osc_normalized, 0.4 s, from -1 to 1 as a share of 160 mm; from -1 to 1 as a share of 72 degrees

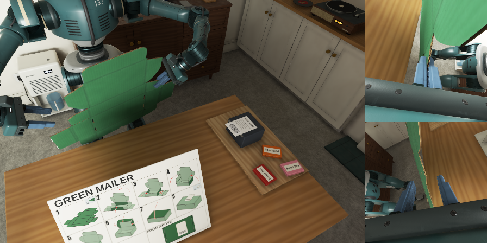R 532 -235 1102, -10 83 -55, 98 0 -19, 42. L 473 157 1063, -24 -71 -67, -94 0 33, 2. Base. Camera 1191 -118 1688, -59 33 -74, 45 89 4

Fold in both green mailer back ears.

[-0.015, 0.189, -0.084, -0.092, 0.099, 0.131, 0.17, 0.000, 0.000, 0.000, 0.000, 0.000, 0.000, 0.99, 0.000, 0.000, 0.000]
